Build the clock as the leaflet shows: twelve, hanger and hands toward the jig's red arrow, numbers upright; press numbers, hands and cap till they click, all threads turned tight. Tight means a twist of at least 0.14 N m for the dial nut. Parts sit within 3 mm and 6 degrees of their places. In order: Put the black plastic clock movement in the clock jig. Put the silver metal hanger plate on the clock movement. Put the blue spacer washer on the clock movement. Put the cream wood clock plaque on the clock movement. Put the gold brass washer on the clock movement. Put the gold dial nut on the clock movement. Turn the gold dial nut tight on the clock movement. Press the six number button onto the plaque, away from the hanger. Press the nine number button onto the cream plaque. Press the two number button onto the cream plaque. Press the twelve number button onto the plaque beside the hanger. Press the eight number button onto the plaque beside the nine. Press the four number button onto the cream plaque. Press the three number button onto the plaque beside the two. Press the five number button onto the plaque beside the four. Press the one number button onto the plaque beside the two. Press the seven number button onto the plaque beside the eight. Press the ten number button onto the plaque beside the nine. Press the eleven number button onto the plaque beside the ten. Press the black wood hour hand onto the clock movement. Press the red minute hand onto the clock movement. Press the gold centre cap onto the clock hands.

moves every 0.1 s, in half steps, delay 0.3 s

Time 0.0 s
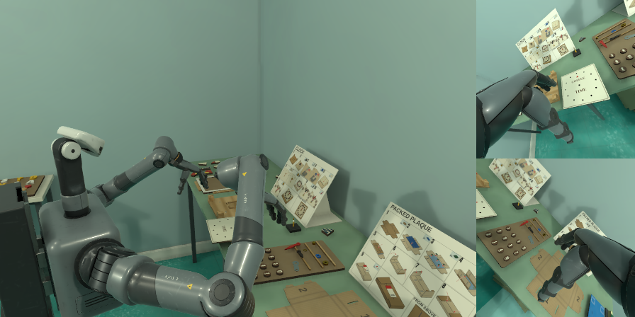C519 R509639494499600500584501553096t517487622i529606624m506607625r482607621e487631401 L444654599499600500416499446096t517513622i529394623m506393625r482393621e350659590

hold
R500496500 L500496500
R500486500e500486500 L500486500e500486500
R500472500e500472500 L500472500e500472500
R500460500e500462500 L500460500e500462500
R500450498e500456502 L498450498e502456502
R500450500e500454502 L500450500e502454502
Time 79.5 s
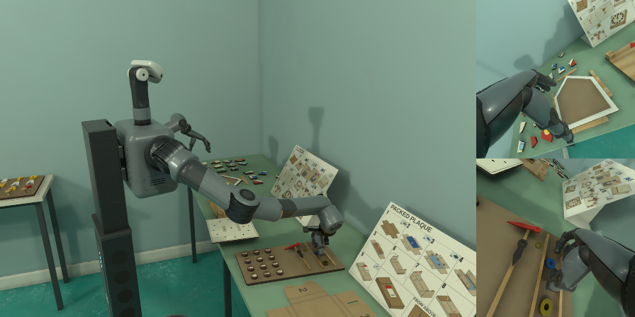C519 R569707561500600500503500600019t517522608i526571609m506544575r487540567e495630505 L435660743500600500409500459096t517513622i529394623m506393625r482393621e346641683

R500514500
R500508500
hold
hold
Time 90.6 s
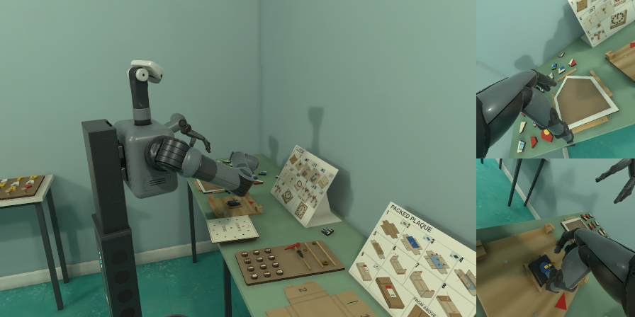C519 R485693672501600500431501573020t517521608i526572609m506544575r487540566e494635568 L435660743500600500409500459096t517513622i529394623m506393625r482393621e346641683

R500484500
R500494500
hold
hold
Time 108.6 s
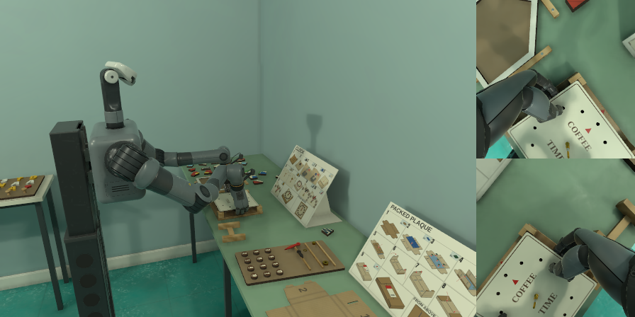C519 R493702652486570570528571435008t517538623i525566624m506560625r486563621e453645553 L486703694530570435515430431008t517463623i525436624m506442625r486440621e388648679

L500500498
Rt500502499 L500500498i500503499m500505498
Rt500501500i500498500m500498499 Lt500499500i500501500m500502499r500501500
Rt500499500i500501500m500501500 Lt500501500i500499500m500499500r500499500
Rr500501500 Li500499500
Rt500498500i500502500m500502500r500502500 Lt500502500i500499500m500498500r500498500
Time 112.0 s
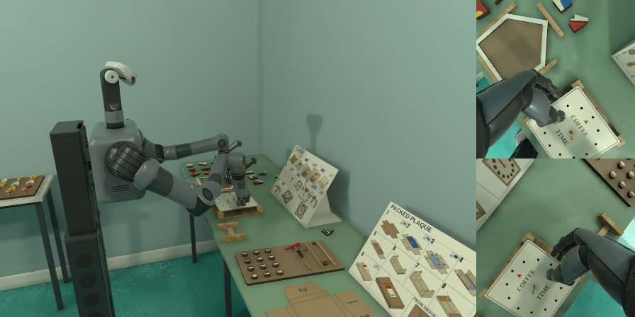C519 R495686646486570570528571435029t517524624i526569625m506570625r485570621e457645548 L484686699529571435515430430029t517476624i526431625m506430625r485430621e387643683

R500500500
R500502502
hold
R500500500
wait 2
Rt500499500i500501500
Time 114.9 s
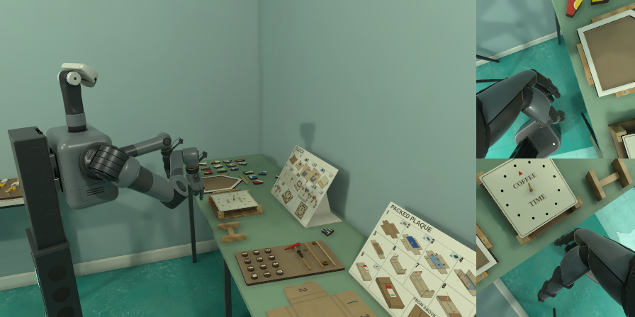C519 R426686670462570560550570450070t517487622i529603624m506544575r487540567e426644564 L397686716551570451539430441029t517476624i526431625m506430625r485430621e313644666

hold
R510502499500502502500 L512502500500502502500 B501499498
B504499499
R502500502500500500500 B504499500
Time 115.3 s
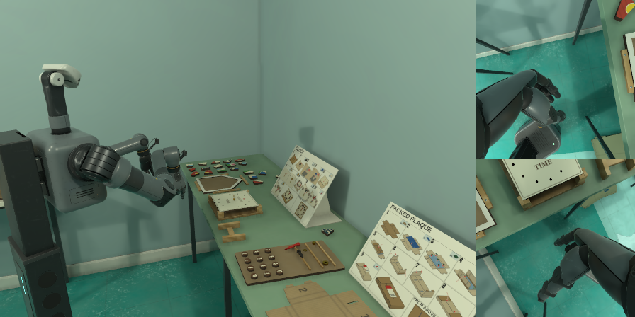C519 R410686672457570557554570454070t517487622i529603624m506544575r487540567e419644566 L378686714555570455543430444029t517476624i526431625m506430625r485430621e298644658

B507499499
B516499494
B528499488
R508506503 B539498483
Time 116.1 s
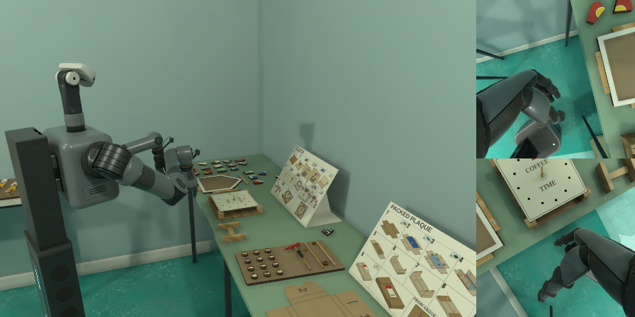C519 R433687678461570560550571450070t517487622i529603624m506544575r487540567e434644572 L404687723551570451539430441029t517476624i526431625m506430625r485430621e319644672

B562498472
B560498473
B556498474
R498498498 B549499478
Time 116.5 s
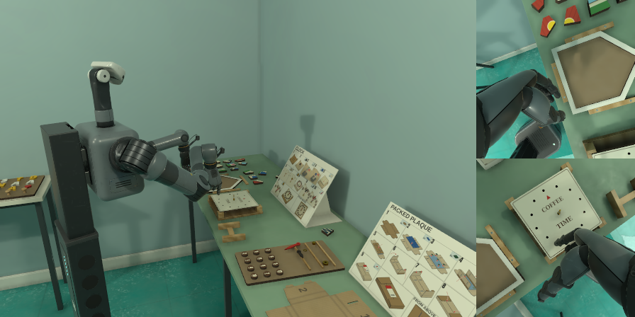C519 R464687686467570563546571446070t517487622i529603624m506544575r487540567e456644580 L439686733547570447534430437029t517476624i526431625m506430625r485430621e350643690

B540499483
R494496499 L494496499 B530500488
L494496499 B519500493
hold
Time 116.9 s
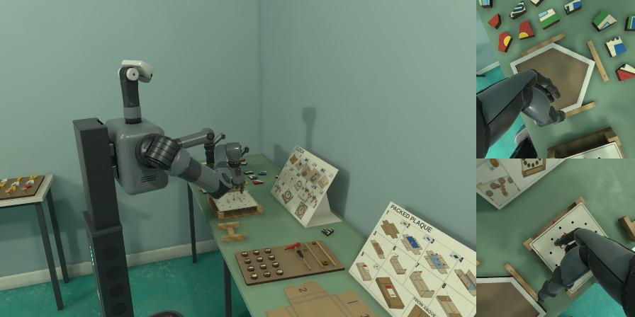C519 R492687690471570565541571443070t517487622i529603624m506544575r487540567e475644584 L470687739542571443530430435029t517476624i526431625m506430625r485430621e378643702

hold
hold
hold
hold
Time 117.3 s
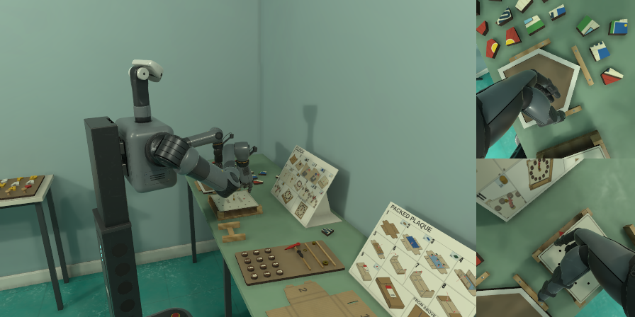C519 R496687691472570566541571442070t517487622i529603624m506544575r487540567e479644586 L475687740542571443529430435029t517476624i526431625m506430625r485430621e383643705

hold
hold
hold
hold
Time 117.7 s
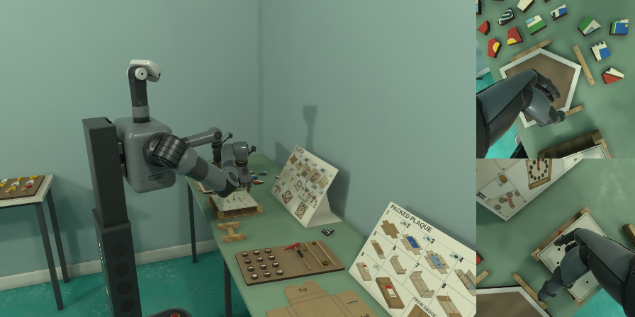C519 R496687691472570566541571442070t517487622i529603624m506544575r487540567e479644586 L475687740542571443529430435029t517476624i526431625m506430625r485430621e383643705

hold
R512500482497490496500t500502501i500498501
R523500460495476493500t500508502i499492501
R537500432494460489500t500511501i499489500
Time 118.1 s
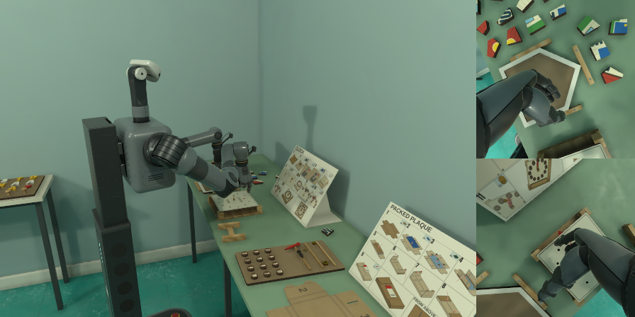C519 R496687690472570566541571442070t517487622i529603624m506544575r487540567e479644586 L475686740542571443528430435029t517476624i526431625m506430625r485430621e383643705

R550500410492448485500t500511501i499489499
R556502397489440481500t500510498i499491494e547490415
R558502395487436482500t500511492i499489487e546482411
R558502393487436482500t500513485i499489485e540478412
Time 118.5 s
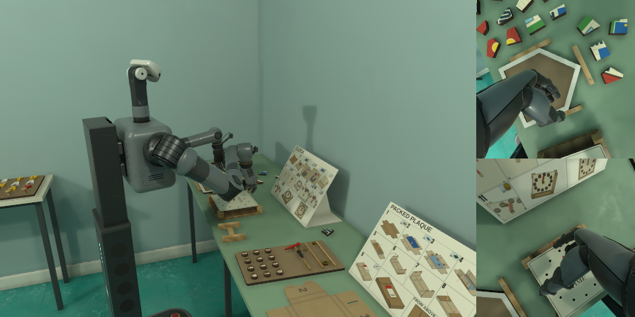C519 R503687676462576553561564453053t517498624i528591625m506544575r487540567e485645574 L475686740542570443528430435029t517476624i526431625m506430625r485430621e383643705

R558500393487436482500t500511486i499490489e532474411
R556500393487436482500t500510491i499490496e526470412
R556500393489436481500t500510497i499490499e520468410
R554500394491436481500t500508499i500495500e511466408
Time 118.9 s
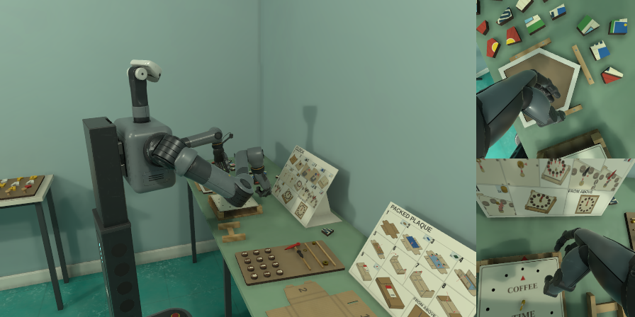C519 R516688652454585525585550484030t517514611i527577610m506544575r487540567e494641555 L475686740542570443528430435029t517476624i526431625m506430625r485430621e383643705

R554500394495434480500t500503500i500497500e503464403
R553502390501436480500e491462394
R555502387509436481500t500501500e481458390
R553502388512436482500t500502500e473452395
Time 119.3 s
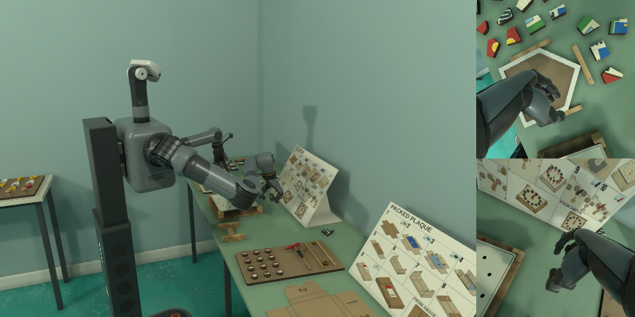C519 R528688628462592499589537525017t517523608i526568609m506544575r487540567e496633534 L475686740542570443528430435029t517476624i526431625m506430625r485430621e383643705

R553502388514434484500t500499499i500498499
R553502388514436484500t500502499i500496499m500500498r500500498
R555502387514436482500t500501500i500499500m500499500r500501500
R553504390512438482500t500503500i500498500m500500499r500500499
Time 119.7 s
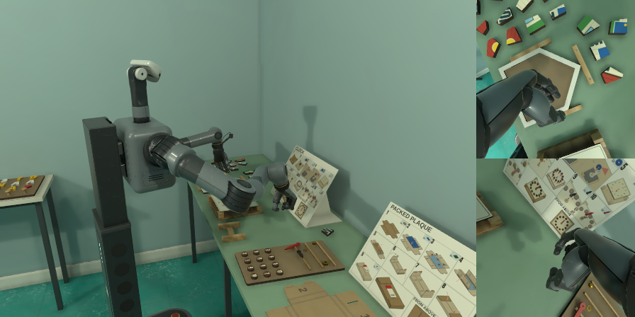C519 R540689603477597492570522568015t517524608i526567609m506544575r487540567e491623512 L475686740542570443528430435029t517476624i526431625m506430625r485430621e383644705

R552504394510442484500t500501500i500502500m500500501r500500501
R546514407510444486500i500502500
R538528422510448486500
R523552446507466491500
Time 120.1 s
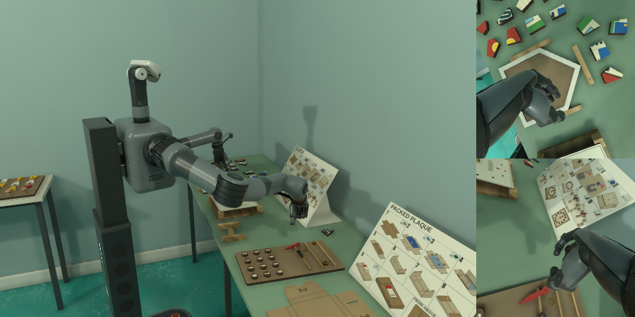C519 R552690579493600495535507594012t517526607i526565608m506544574r487540566e486614501 L475686740542570443528430435029t517476624i526431625m506430625r485430621e383644705

R512570472
R505566489
R502550498
R500528500
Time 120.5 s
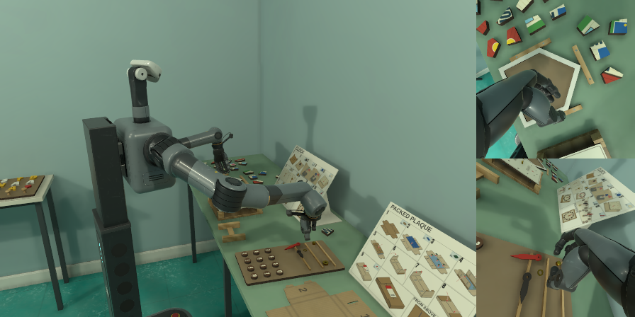C519 R558700567500600500510500599013t518526607i526567609m506544575r487540566e486621504 L475686740542571443529430435029t517476624i526431625m506430625r485430621e383644705

hold
hold
hold
hold
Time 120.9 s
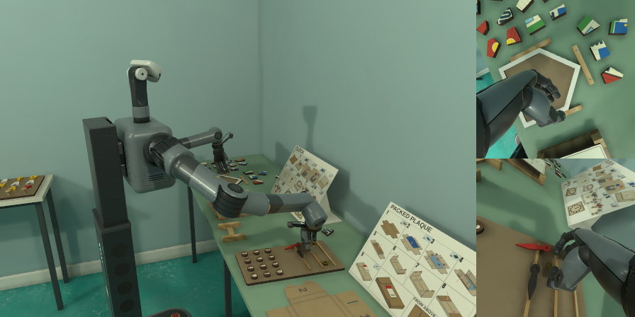C519 R559707567500600500510500599013t518526607i526567609m506544575r487540566e486625506 L475686740542571443529430435029t517476624i526431625m506430625r485430621e383644705

R498506498500508500500
R495512495502516502500
R497514494502512502500
R500512498
R500514500
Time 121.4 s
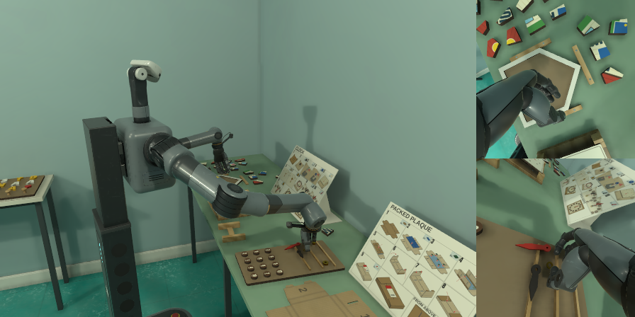C519 R558708567500600500516500599013t518526607i526567609m506544575r487540566e485625505 L475687740542571443529430435029t517476624i526431625m506430625r485430621e383644705

R500514500
R500508500
Ri500501501
hold
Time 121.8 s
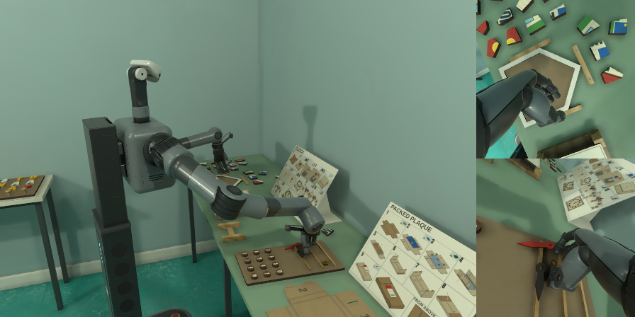C519 R558711566499600501518499598013t518526607i526566608m506544575r487540566e485627506 L475686740542571443529430435029t517476624i526431625m506430625r485430621e383644705

hold
R502502500498502500500t500505500i500496500
hold
Ri500495500
Ri500496500
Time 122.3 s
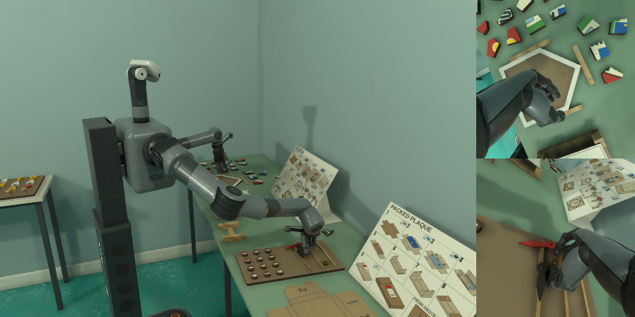C519 R558711566500600501518499598013t518526607i526567609m506544575r487540566e484627506 L475686740542570443528430435029t517476624i526431625m506430625r485430621e383644705

Ri500496500
Rt500501500i500496500
Rt500502500i500496500
Rt500503501i500496501
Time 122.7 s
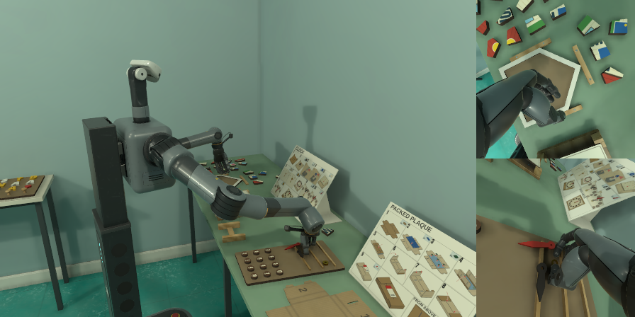C519 R558711567500600500518500598005t518531607i525561608m506544575r487540566e485627506 L475686740542570443529430435029t517476624i526431625m506430625r485430621e383644705

R500502500i500496501
Rt500499500i500499500
Rt500502499i500498498m500500498r500500499
Rt500503498i500497497m500500497r500500497
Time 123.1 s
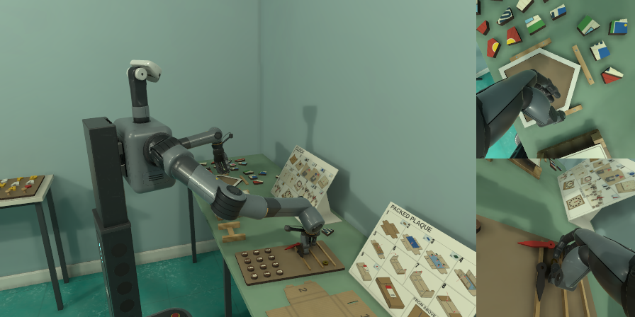C519 R558711566500600500518500598002t518532608i525557609m506544575r487540566e485627506 L475686740542570443528430435029t517476624i526431625m506430625r485430621e383644705

Rt500505498i500496498
Rt500504499m500500497r500500497
Rm500500497r500500497
hold
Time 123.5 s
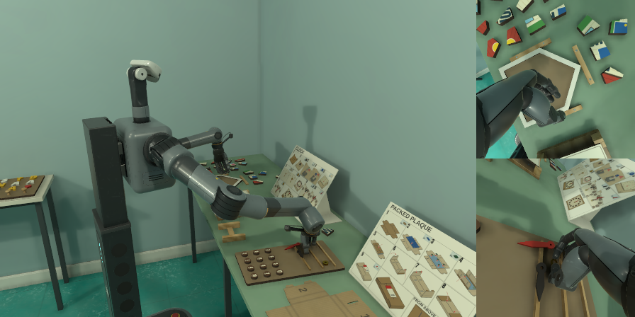C519 R558711566499600500518500598002t518532607i525557609m506544573r487540565e485627506 L475686740542570443529430435029t517476624i526431625m506430625r485430621e383644705

Rm500500497r500500497
hold
Rm500500497r500501498
hold
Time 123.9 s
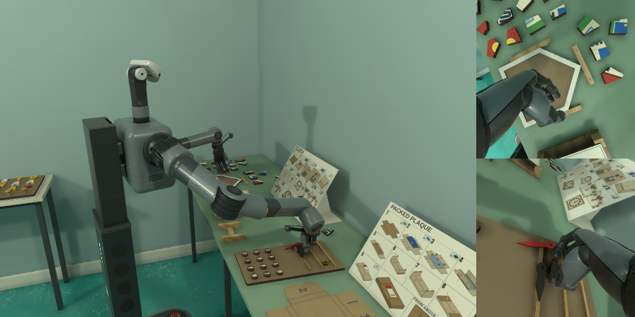C519 R558711566500600500518500598002t517532607i525557609m506544568r487540560e485627506 L475686740542570443528430435029t517476624i526431625m506430625r485430621e383644705

hold
Rm500501499r500501499
R500500500
R500496500
R500486500
R500472500
R498450502e500466484
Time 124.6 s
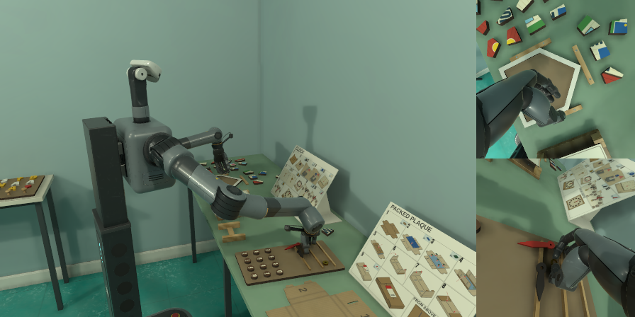C519 R558711566499600500518500598002t517532608i525557609m506545565r487542558e485626505 L475686740542571443529430435029t517476624i526431625m506430625r485430621e383644705

R497422505e499448476
R483416523500494500500
R459432556500482500500
R441458583500474500500
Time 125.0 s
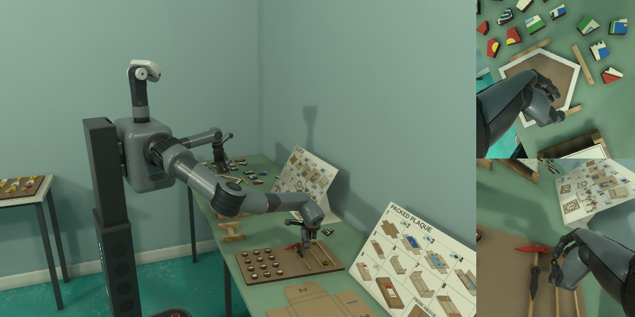C519 R558700567500600500519500598002t517532608i525557609m506545565r487542558e484619502 L475686740542571443529430435029t517476624i526431625m506430625r485430621e383643705

R435482596500472500500
R429496603500472502500
R429500603500472502500
R429500601502470500500e524522539
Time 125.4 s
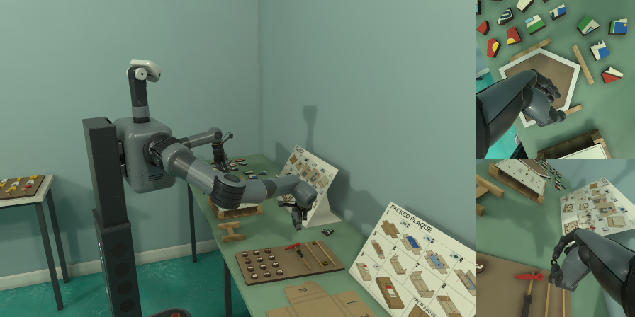C519 R547690582500600500502500600002t517532608i525557609m506545565r487542558e485616502 L475686740542571443528430435029t517476624i526431625m506430625r485430621e383644705

R427498603502470500500
R427498601500472500500
R427500603500472500500
R429500601502470500500
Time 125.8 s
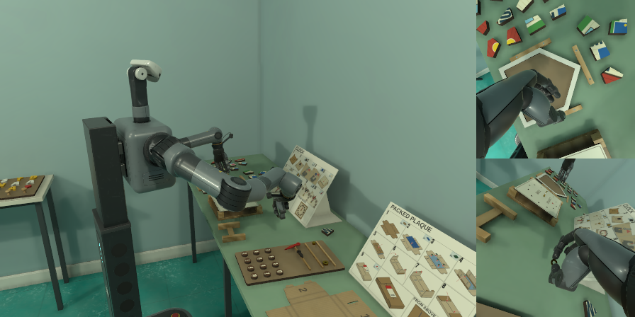C519 R531690605500600500480500598002t517532608i525557609m506545565r487542558e490622510 L475686740542571443529430435029t517476624i526431625m506430625r485430621e383643705

R429500601502470500500
R429500601500472500500
R427498603500472500500
R427498603500472500500e515514595
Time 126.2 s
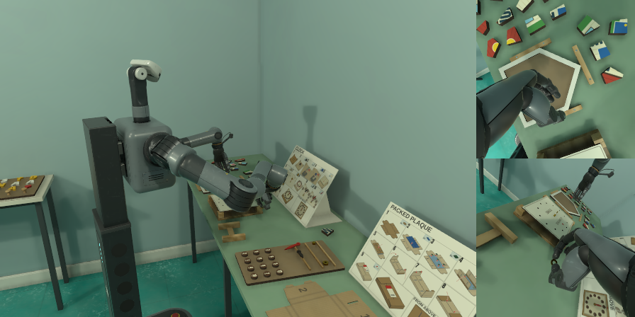C519 R515690627500600500458500591002t517532608i525557609m506545565r487542558e495629525 L475686740542571443529430435029t517476624i526431625m506430625r485430621e383643705

R427498601500472500500e510510600
R429498601502470500500t502505498e502508605
R431500598502472500500
R437502585502476500500
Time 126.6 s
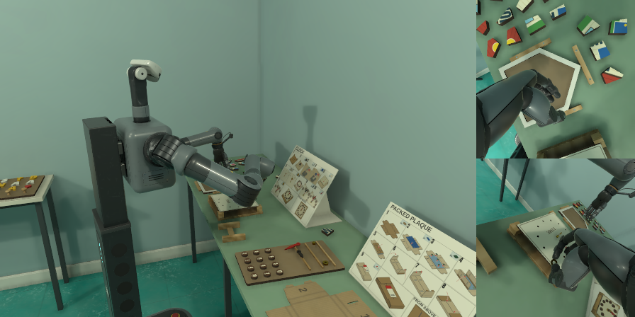C519 R500690649500600500440500580002t517532608i525557609m506545565r487542558e498633546 L475686740542571443529430435029t517476624i526431625m506430625r485430621e383643705

R449506570500480500500
R468514545500486500500
R485522522
R495522507
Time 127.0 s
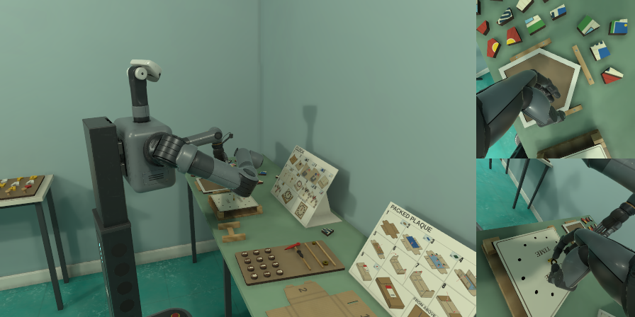C519 R486690668500600500426500567002t518532608i525557609m506545565r487542558e496634567 L475687740542571443529430435029t517476624i526431625m506430625r485430621e383643705

hold
hold
hold
hold
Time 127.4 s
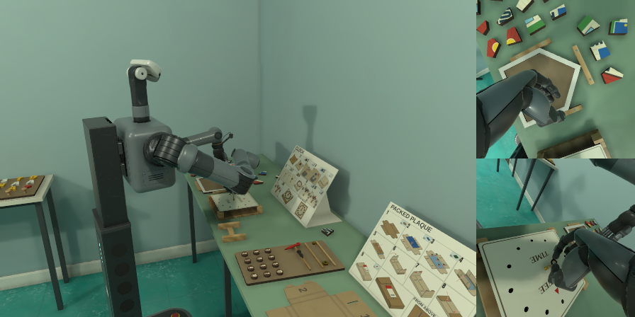C519 R484694671500600500424500565002t518532608i525557609m506545565r487542558e494635571 L475686740542571443529430435029t517476624i526431625m506430625r485430621e383643705

R502502500
R502508500
R502510500
R502510500
R502510500
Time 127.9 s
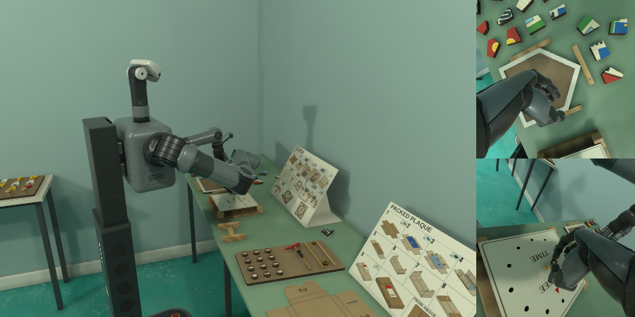C519 R485695671500600500424500565002t518532608i525557609m506545565r487542558e494635571 L475686740542571443529430435029t517476624i526431625m506430625r485430621e383643705

R500512500
R500512500
R500512498
R500510498
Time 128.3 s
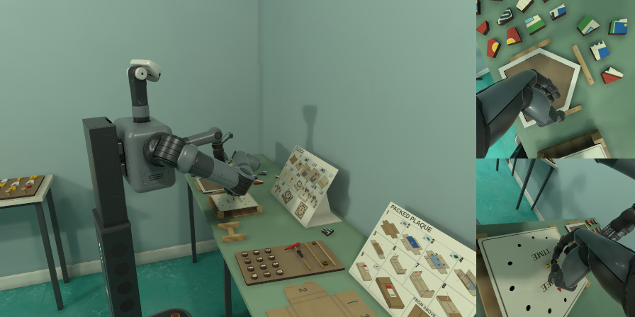C519 R485697671500600500424500565002t518532608i525557609m506545565r487542558e493636571 L475686740542571443529430435029t517476624i526431625m506430625r485430621e383643705

R498510500
R498512500
R500512500
R502512500
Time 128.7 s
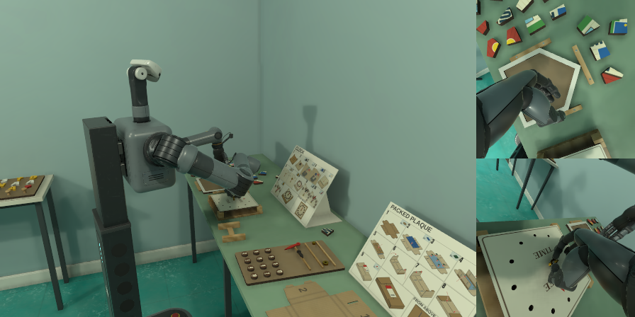C519 R485700671500600500424500565002t518532608i525557609m506545565r487542558e493637571 L475686740542571443529430435029t517476624i526431625m506430625r485430621e383643705

R500512500
R500510500
R500508500
hold
